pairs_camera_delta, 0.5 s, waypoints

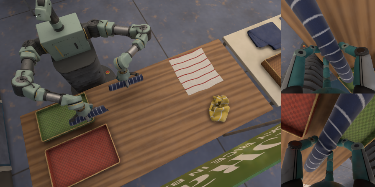R -355 137 1091, -1 37 93, -41 -85 34, 47, tips 0 -38 148, 21 19 144, -20 19 145. L -113 -88 1184, 1 40 92, 41 83 -37, 45, tips 0 39 148, 19 -18 145, -19 -18 144. Base. Camera 1203, 1 -37 -93

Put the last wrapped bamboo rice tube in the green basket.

R: position x=+0 y=+0 z=-1 grip=-14 thumb thumb_x=+0 thumb_y=+21 thumb_z=-6 index index_x=-7 index_y=-12 index_z=-4 middle middle_x=+7 middle_y=-12 middle_z=-4 | L: position x=+0 y=+0 z=-1 grip=-15 thumb thumb_x=+0 thumb_y=-20 thumb_z=-6 index index_x=-7 index_y=+11 index_z=-4 middle middle_x=+8 middle_y=+12 middle_z=-5 | base forward=-1 left=-10 turn_left=+0.0
